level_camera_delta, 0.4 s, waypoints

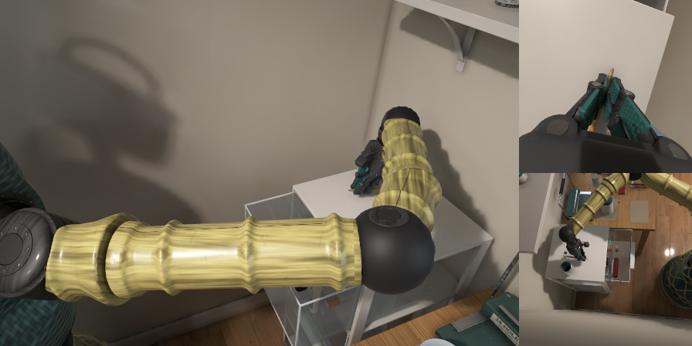R 288 676 831, -20 96 17, -22 -21 95, 8. Camera 1605, 0 60 80, 100 0 0

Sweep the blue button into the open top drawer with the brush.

R503501518505500503492
